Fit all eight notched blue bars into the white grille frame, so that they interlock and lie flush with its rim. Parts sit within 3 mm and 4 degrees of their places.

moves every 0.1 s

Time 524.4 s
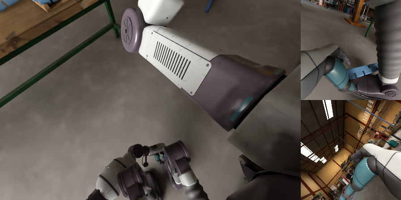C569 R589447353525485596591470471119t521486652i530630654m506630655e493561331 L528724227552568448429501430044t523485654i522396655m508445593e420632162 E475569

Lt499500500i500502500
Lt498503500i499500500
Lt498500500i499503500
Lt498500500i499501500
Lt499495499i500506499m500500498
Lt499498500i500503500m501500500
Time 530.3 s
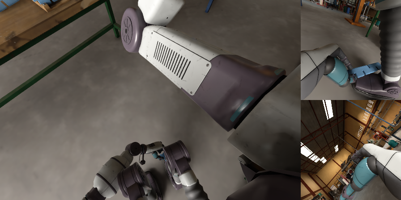C569 R589447353525485596591470471119t521486652i530630654m506630655e493561331 L523724229552568448429501430007t525460653i524421654m509445579e418632163 E475569

L500500500500500500500
hold
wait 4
L500500500
L499499500
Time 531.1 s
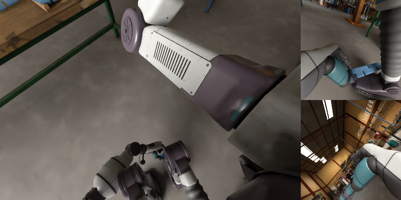C569 R589447353525485596591470471119t521486652i530630654m506630655e493561331 L523724230552568448429501430007t524460653i524421654m509445579e418632163 E475569

L498497501
L497497502
L495497504t499495498m500499499
L494497504
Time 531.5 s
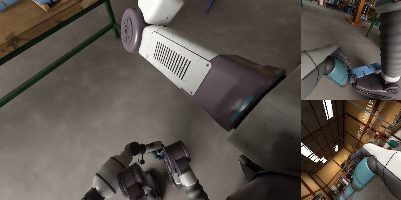C569 R589447353525485596591470471119t521486652i530630654m506630655e493561331 L522723230552568448429501430007t523460653i524421654m509445579e417631163 E475569

L495498504
L496499503
hold
hold
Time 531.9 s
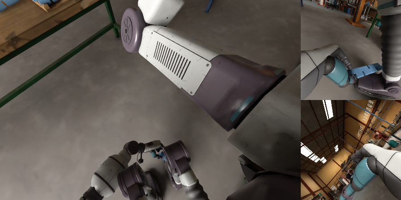C569 R589447353525485596591470471119t521486652i530630654m506630655e493561331 L520722232552568448429501430007t523460652i524421654m509444578e416631164 E475569

hold
L499499501
L498499502
L495499505
L493499508
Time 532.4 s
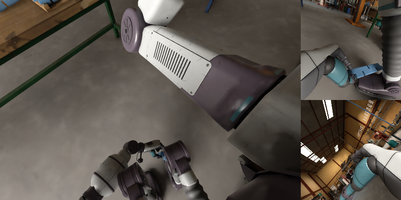C569 R589447353525485596591470471119t521486652i530630654m506630655e493561331 L519722232552568448429501430007t523460652i524421654m509444578e415631164 E475569

L490499511
L489499512
L486500514
L485500517500501500500
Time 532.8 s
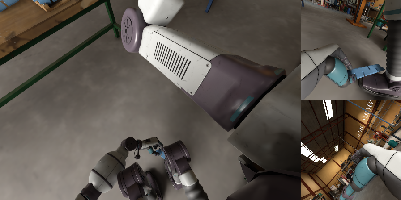C569 R589447353525485596591470471119t521486652i530630654m506630655e493561331 L515722237552568448429501430007t522460652i524421654m509444578e414631167 E475569

L484500519500506500500
L485499520500510500500
L484500522500513500500
L484500522500515500500
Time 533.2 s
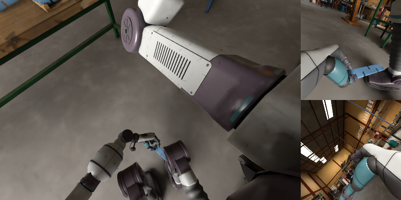C569 R589447353525485596591470471119t521486652i530630654m506630655e493561331 L509722244547568444423501437007t523460652i524421654m509444578e412632177 E475569

L483500522500515500500
L483500521500515500500
L485500520499514500500
L486500520499513501500e500499539
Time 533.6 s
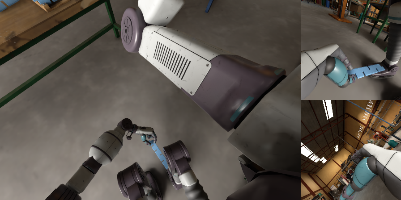C569 R589447353525485596591470471119t521486652i530630654m506630655e493561331 L501722253533568434410501456007t522460652i524421654m509444578e412633194 E475569

L488502517500512501500e502499535
L489504515500510500500e503499530
L491504512500507500500e504499522
L492503510500505500500t499496499i500504499
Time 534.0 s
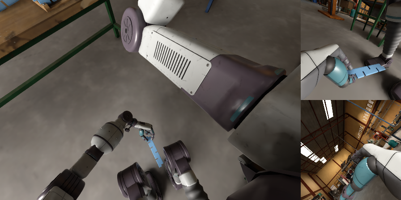C569 R589447353525485596591470471119t521486652i530630654m506630655e493561331 L497723258524568431405501468007t522460652i524421654m509444578e413633206 E475569

L495502506t500497499i500503499
L497501504t499500500i500500499m500500501
L498501502m500501502
Lm500501503
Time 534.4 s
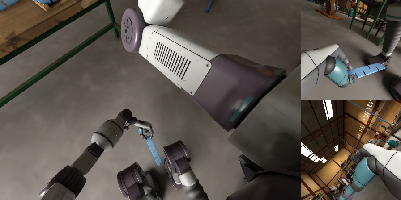C569 R589447353525485596591470471119t521486652i530630654m506630655e493561331 L495724261522568430404501471008t523460652i523421654m509444579e414633209 E475569

Lm500501503
hold
Lm500500502
L500499500t499504501i499497501m500500503
Lt499511501i498491501
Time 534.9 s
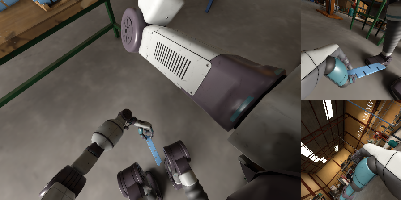C569 R589447353525485596591470471119t521486652i530630654m506630655e493561331 L494724261522568430404501471008t522461652i523420654m509445583e414633209 E475569

L500498500t499516501i498487501m500500509
L500498500
L500494500
L499490500i500498500m500500503
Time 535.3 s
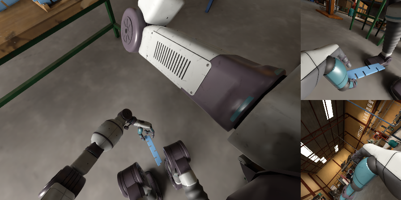C569 R589447353525485596591470471119t521486652i530630654m506630655e493561331 L495722261522568430404501471029t521476653i522408655m509445591e413632208 E475569

L499484502
L499480504
L498479505
L497483505
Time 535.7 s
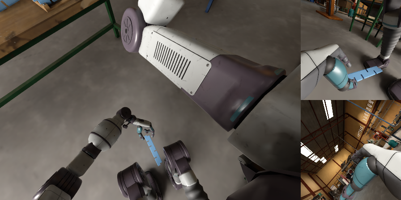C569 R589447353525485596591470471119t521486652i530630654m506630655e493561331 L494716262522568430404501471031t521477653i522407655m509446593e410631207 E475569

L498490504
hold
hold
hold
Lt500501500i500498500m500500501
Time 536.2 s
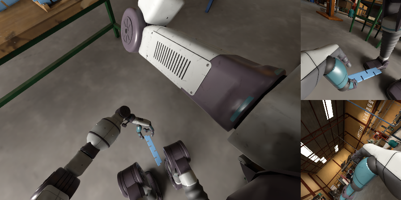C569 R589447353525485596591470471119t521486652i530630654m506630655e493561331 L493712263522568430404501471031t521477653i522407655m509446593e409630207 E475569

Lt500509502i501489502m499499514
Lt500522502i504478502m498487538
Lt500530499i509472499m499452555
Lt501526497i507476497m501429545
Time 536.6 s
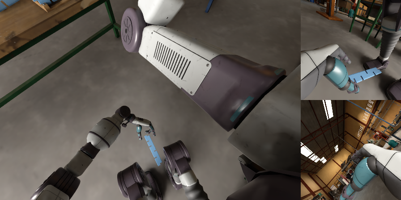C569 R589447353525485596591470471119t521486652i530630654m506630655e493561331 L493712263522568430404501471069t521498655i526385657m507432633e409631207 E475569

Lt501516497i508487498m502448523
Li504494499m502471502
Lm501487499
hold
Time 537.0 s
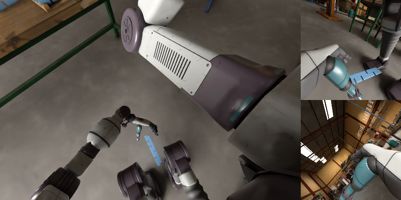C569 R589447353525485596591470471119t521486652i530630654m506630655e493561331 L493712263522568430404501471119t522513652i533371654m509375654e409631207 E475569

L497498499499499501500t499496501i501503500m500505500
L492494497498498501500t499492501i501506500m500512500
L488493496495496501500t500489501i500508500m500511500
L488495496491493503500t500489500i500508499m500509500
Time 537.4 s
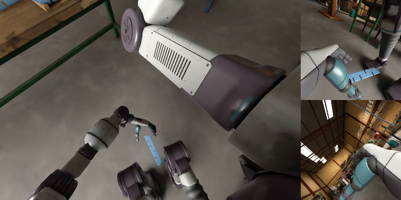C569 R589447353525485596591470471119t521486652i530630654m506630655e493561331 L491710262523566428405499468104t521505653i534380655m509382655e407630205 E475569

L490497497488490504500t500489500i500508499m500509500
L492498497486488505500t500490500i500509500m500510500
L492498497486488505500t500489500i500510500m500511500
L491499496486488505500t500489500i500510500m500511500e493496493
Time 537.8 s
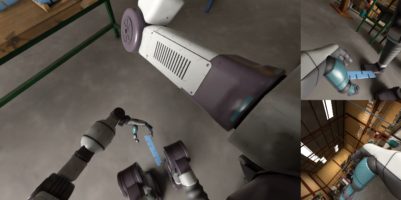C569 R589447353525485596591470471119t521486652i530630654m506630655e493561331 L488709260530555422411488457083t522494653i533389655m509392655e405629202 E475569

L491499496486488505500t500489500i500511500m500511500e492496493
L492500496486488505500t500490500i500511500m500511500
L494500496487489505500t500491500i500511500m500511500
L494500495487488505500t500491500i500511500m500511500
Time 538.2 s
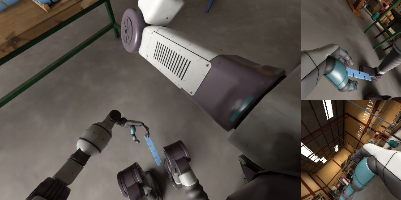C569 R589447354525485596591470471119t521486652i530630654m506630655e493562331 L485708259540541418420472447056t522481653i533403655m509406655e402628199 E475569

L494501494486488505500t500491500i500511500m500511500
L494502494486488505500t500491500i500511500m500505500
L494502495486488505500t500490500i500505500m500505500
L495502494486488505500t500495500i500505500m500504500
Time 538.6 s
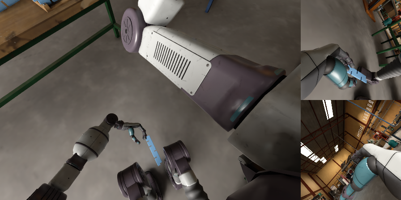C569 R589447354525485596591470471119t521486652i530630654m506630655e493561331 L483708257552528419432456441033t522470653i533417655m509417655e400627194 E475569

L495503494487488505500t500496500i500504500
L496503494487489505500t500500499i500502500m500501500
L496504494486489505500t500493499i500503499m500503499
L497504494486488505500t500498500i500501500m500501500
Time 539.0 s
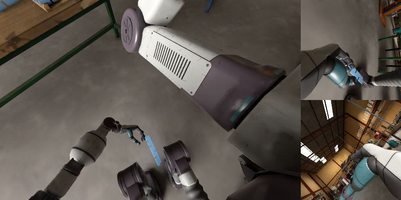C569 R589447353525485596591470471119t521486652i530630654m506630655e493562331 L481709254564515425447438442024t522465653i533421655m509421655e399626189 E475569

L497505494487488505500t500497499i500503499m500502499
L498505493487488505500t500501500i500499500m500499500
L498505493486488505500i500499500
L498505494486488505500
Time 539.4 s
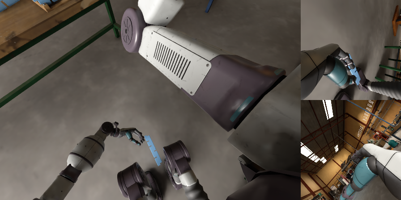C569 R589447354525485596591470471119t521486652i530630654m506630655e493561331 L481710252576506435462424448021t522463653i533421654m509421654e398625183 E475569

L499506494487488505500
L500507493487488505500e495496489
L500507494486488505500
L500507494486488505500
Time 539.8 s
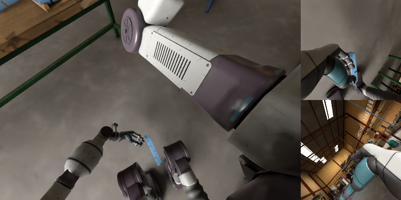C569 R589447353525485596591470471119t521486652i530630654m506630655e493561331 L481713250586500449475412459022t522463653i533421654m509421654e396623178 E475569

L501508494487488505500
L501508494487489505500
L502508495487489505500
L503509495486488505500
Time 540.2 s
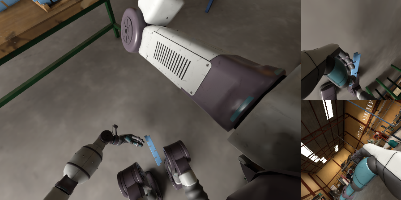C569 R589447353525485596591470471119t521486652i530630654m506630655e493561331 L482716249593498464487404473022t522463653i533421654m509421654e396623174 E475569

L503510495486488505500
L503510495486488505500
L504512496487489505500
L507514496488490505500
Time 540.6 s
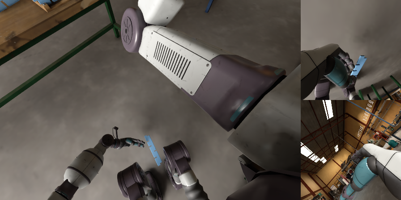C569 R589447353525485596591470471119t521486652i530630654m506630655e493561331 L483720247598498480497400492022t522463653i533421654m509421654e397622170 E475569

L509517498492492504500
L511520498496496502500
L509517499
L505509500
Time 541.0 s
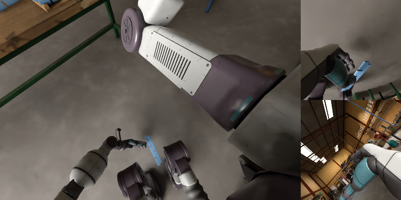C569 R589447353525485596591470471119t521486652i530630654m506630655e493561331 L487727247599500488500400499022t522463653i533421654m509421654e401625171 E475569

hold
hold
L500500500
L503500501t500498500i500503500m500503500
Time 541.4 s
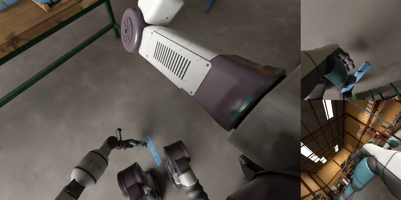C569 R589447353525485596591470471119t521486652i530630654m506630655e493561331 L487728247599500487500400499022t522463653i533421654m509421654e402626171 E475569

L508500503t500499500i500501500m500501500
L512500504t500494499i500503499m500503499
L516500506t500499500i500501500m500501500
L516500506t500499500m500501500
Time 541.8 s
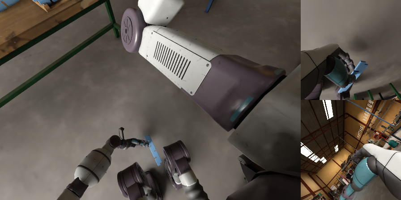C569 R589447353525485596591470471119t521486652i530630654m506630655e493561331 L493728249599500487500400499016t522460652i533424654m509424654e404627172 E475569

L513500506t500494498i500503499m500503499e503503508
L507500504t500501501i500500501m500500501e500501506
Lt500498500i500501500m500501500e500501503
Lt501493499i499504499m500503499
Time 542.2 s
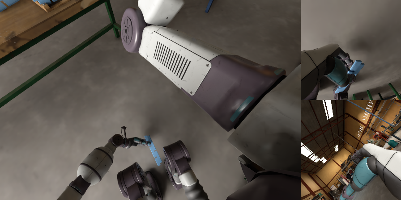C569 R589447353525485596591470471119t521486652i530630654m506630655e493561331 L495728250599500487500400499014t522459653i534424655m509424654e405628174 E475569

Lt500502501i500499500m500499500
Li500498501
hold
hold
Lt500496500i500504500m500503500
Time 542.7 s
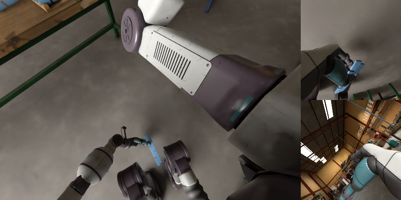C569 R589447353525485596591470471119t521486652i530630654m506630655e493561331 L495728250599500487500400499016t521460653i533424655m509424654e405628174 E475569

Lt500494500i500506500m500504501
Lt500494500i500506500m500505501
Lt500495500i500506500m500505500
Lt500501499i500507499m500506499
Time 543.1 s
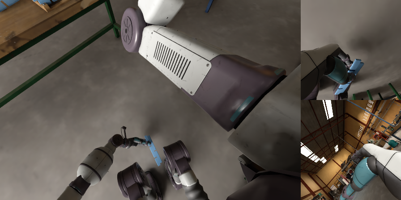C569 R589447353525485596591470471119t521486652i530630654m506630655e493561331 L495728250599500487500400499005t522455654i533430655m509429655e405628174 E475569

L501500500i500502499m500506499
Lt500495499i500503499m500501499
Lt501487497i499503499m500502499
Lt502481495i499507498m499504497
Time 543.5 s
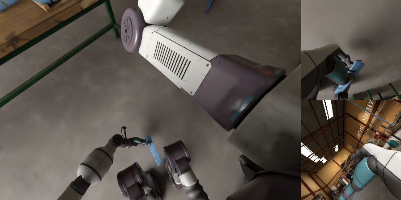C569 R589447353525485596591470471119t521486652i530630654m506630655e493561331 L496728250599500487500400499003t522455653i534432655m509432654e405628174 E475569

Lt502481494i498509497m499507497
Lt501483494
hold
hold
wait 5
